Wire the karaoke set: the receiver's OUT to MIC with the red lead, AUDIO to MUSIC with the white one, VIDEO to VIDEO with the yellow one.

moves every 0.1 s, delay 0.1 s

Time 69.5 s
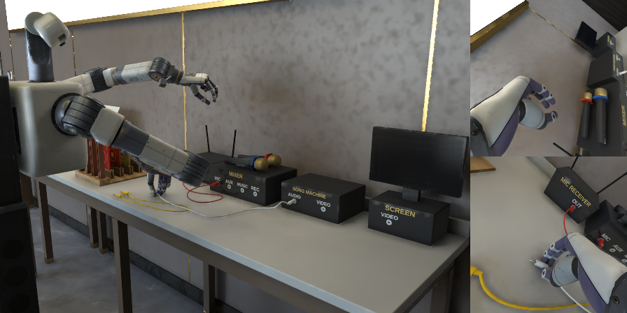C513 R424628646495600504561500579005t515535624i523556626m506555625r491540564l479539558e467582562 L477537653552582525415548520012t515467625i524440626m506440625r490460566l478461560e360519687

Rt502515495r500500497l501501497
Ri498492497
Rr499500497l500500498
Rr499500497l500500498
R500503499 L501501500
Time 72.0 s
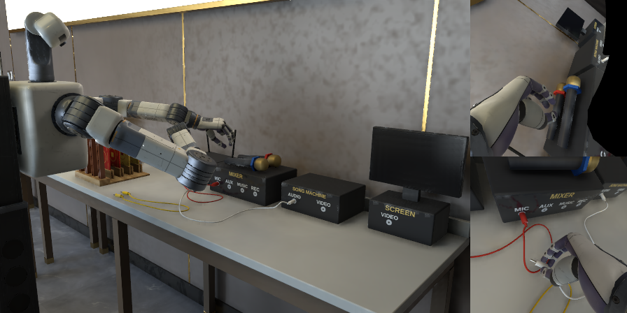C513 R464617628470594517595531495005t515535624i524555625m506555624r490543556l478542551e473577541 L493580649552582525414548520012t515467625i524440626m506440625r490460566l478461560e373547679

R531503486499518506500 L508523498
R531503486499518506500 L506521499
R531503486499518506500 L504519499e501510495
R530503487499518506500 L502518499
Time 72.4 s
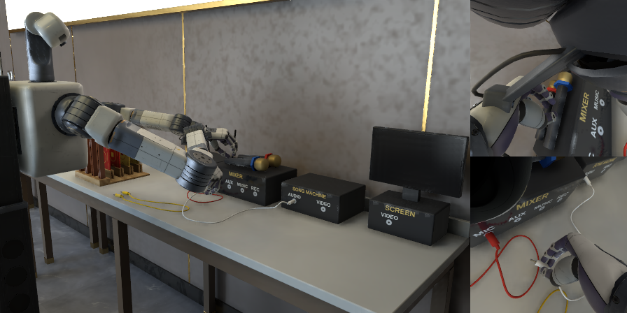C513 R478618622467591525586540468005t515535624i524555625m506555624r490543556l478542551e473577536 L497591648552582525414548520012t515467625i524440626m506440625r490460566l478461560e376555675

R528502489499518506500 L500516500
R527502490499518505500 L500515501
R525502494499516505500 L500512501
R524502498500514504500 L500509500
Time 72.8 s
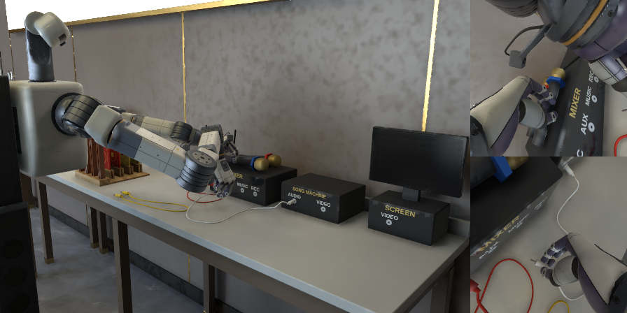C513 R489619618467589532572546447005t515535624i524555625m506555624r490543556l478542551e473576535 L497597649552582525414548520012t515467625i524440626m506440625r490460566l478461560e376559674

R521502505500511503500 L500508499
R519502511500508502500e502497517 L500507500
R517503515499507502500e502496520 L500508500
R516503514500506502500 L501509501
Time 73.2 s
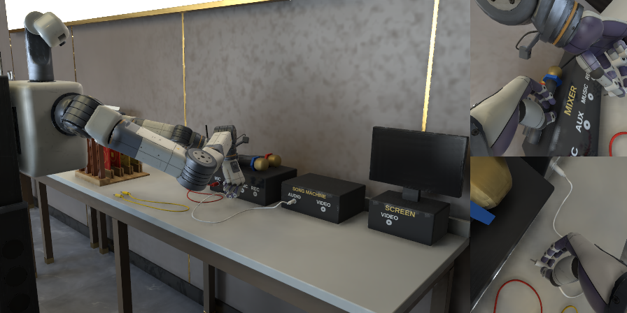C513 R498620621468587537561549437005t515535624i524555625m506555624r490543556l478542551e474575541 L497600648552582525415548520010t514465624i524440626m506440625r490460566l478461560e376561673

R510503509500504501500 L502509501t502503501
Lt503505501
hold
Lt504507502
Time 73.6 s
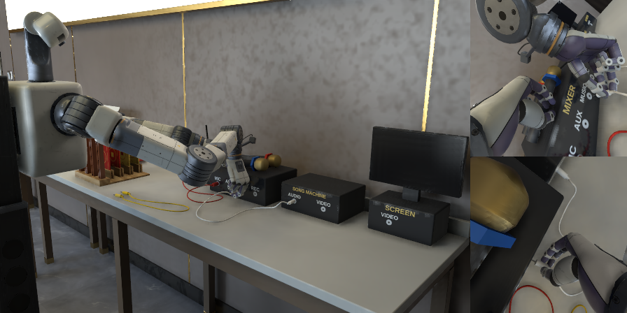C513 R500620624469587538557550434005t515535624i524555625m506555624r490543556l478542551e474575544 L497600648552582525415548520008t513463623i524440626m506440625r490460566l478461560e376561673

Lt505507502
R502501502500500501500 Lt505508502
R504501503 Lt506508503
R505500504499500501500 Lt506509503
R506500504 Lt507509503
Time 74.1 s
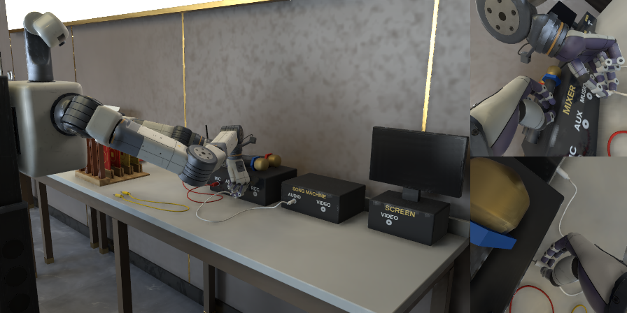C513 R501620624468587538557550434005t515535624i524555625m506555624r490543556l478542551e474575545 L497600648552582525415548520009t513464623i524440626m506440625r490460566l478461560e376561673

R505500504499500501500 Lt507510503
R506501505
R506502505 Lt507511503
R506502506 Lt508511502
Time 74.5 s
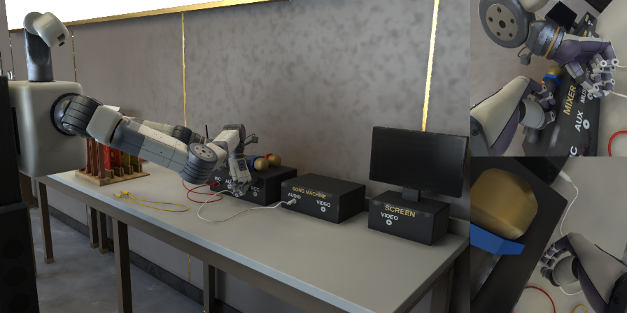C513 R503620626467587537556550434005t515535624i524555625m506555624r490543556l478542551e474574548 L497600648552581525415548521009t513464624i524440626m506440625r490460566l478461560e376561673

R506501507
R505500508 Lt508512502
R506500509 Lt508512503
R506501509 Lt509512503
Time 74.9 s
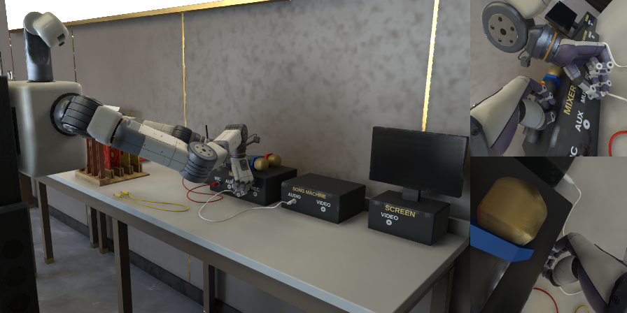C513 R504620627467587537556549434005t515535624i524556625m506555624r490543556l478542551e474574550 L497600648552581526415548521010t514465624i524440626m506440625r490460566l478461560e376561673

R507500510 Lt509513503
R508500512
R508500512
Lt510513502
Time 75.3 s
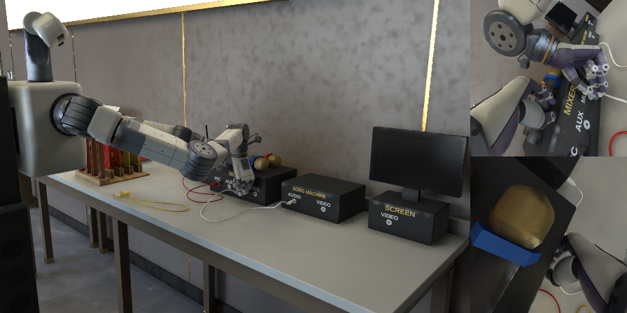C513 R506620629467587536556549433005t513536623i524556625m506556625r490543556l478542551e474573554 L497599648552581526415548521010t514465624i524440626m506440625r490460566l478461560e376561673

Lt510514502
hold
hold
R502501507 Lt510514503
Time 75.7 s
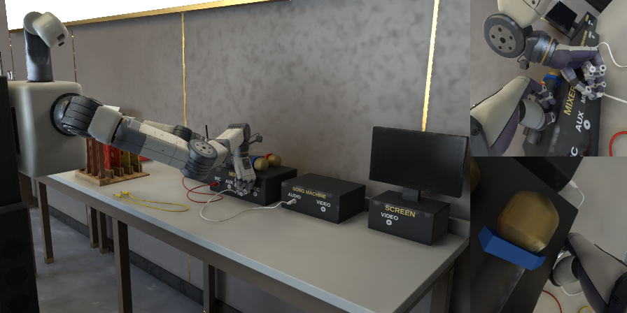C513 R507620630467587537556549433004t512537623i524555625m506557625r490543556l478542551e474573554 L497599648552581526415548521011t514466624i524440626m506440625r490460566l478461560e376561673

R503502508 Lt510514503
hold
Rt505507498i499494498m500493497 Lt511515503
Rt505503499i499496499m500495498r500500502l501500502
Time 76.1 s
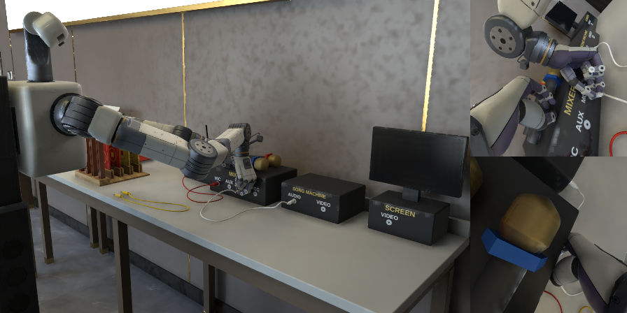C513 R507619630467587537556549433004t511537623i524555625m506557625r490543556l478542551e474572555 L497599648552581526415548521011t514466624i524440626m506440625r490460566l478461560e376561673

hold
Rr500499503l501499503
Rr500499503 Lt511516503
R501502506l500499502
R500502503
